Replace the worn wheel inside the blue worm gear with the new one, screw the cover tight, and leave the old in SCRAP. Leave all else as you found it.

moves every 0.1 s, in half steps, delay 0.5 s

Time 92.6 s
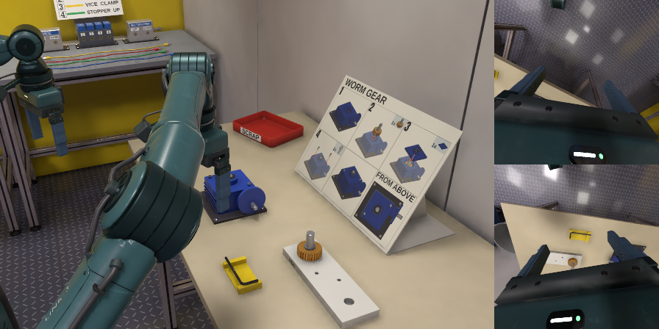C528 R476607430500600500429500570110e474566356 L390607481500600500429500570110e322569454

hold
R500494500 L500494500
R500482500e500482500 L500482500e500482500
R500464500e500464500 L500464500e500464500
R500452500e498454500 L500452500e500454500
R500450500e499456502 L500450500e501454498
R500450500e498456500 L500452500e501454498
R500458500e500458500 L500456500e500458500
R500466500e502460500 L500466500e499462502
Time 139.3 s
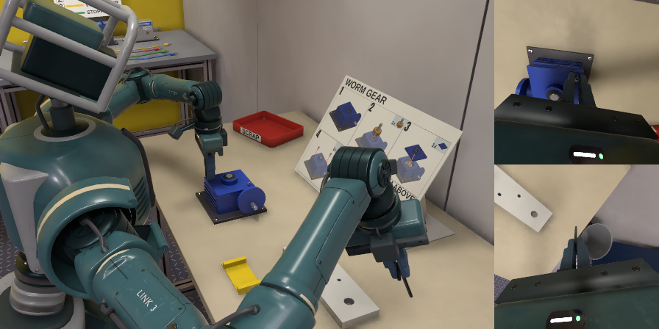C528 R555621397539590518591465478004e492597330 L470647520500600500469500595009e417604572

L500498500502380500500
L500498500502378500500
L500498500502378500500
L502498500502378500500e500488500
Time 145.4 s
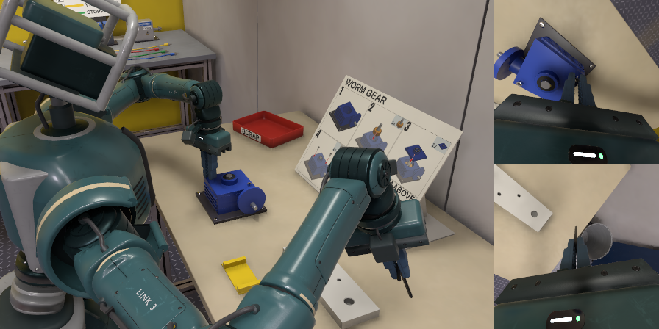C528 R555621397539590517591465478004e492597330 L469647519500600500416500554009e417603572

L500500502502378500500
L500500502502378500500
L500500502502376500500e496488501
L500500502502378500500
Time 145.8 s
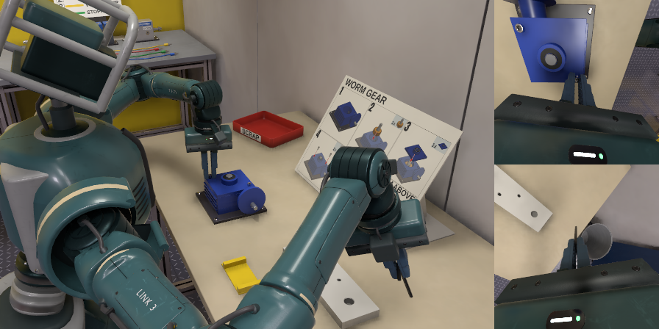C528 R555621397539590518591465478004e492597330 L469647519500600500405500468009e417602572

L500500502502378500500
L500500502502380500500
L500498502502378500500
L500496502502380501500e500488500
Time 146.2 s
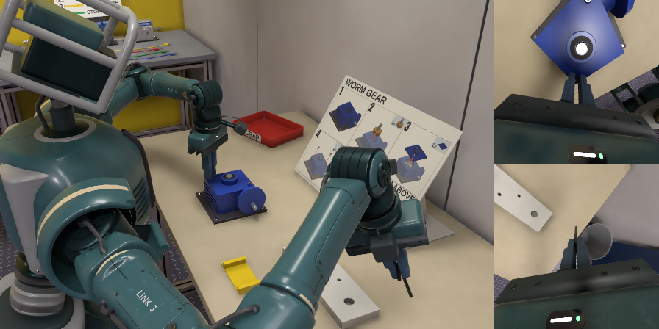C528 R555621397539590518591465478004e492597330 L469647519500600499466499406009e416602572

L500496500502378501500
L500496500502378500500
L500498500502378500500
L500496500502384500500
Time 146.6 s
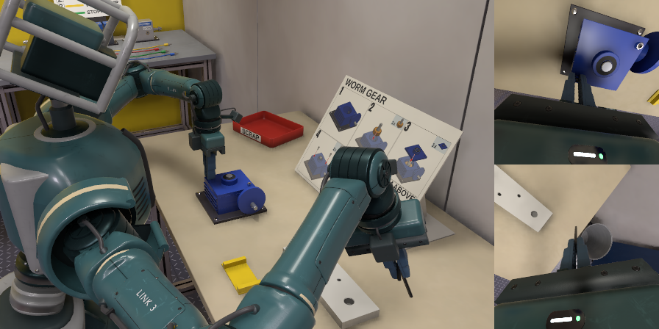C528 R555621397539590518591465478004e492597330 L469647519500600499552499415009e416600572

L500498500500426500500
hold
hold
L500500500500500500500
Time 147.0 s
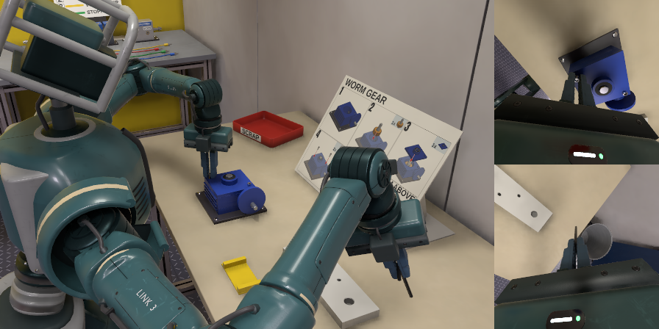C528 R555621397539590518591465478004e492597330 L470646520500600500599500486009e416598572

hold
hold
L500504500
L500506500500500500510
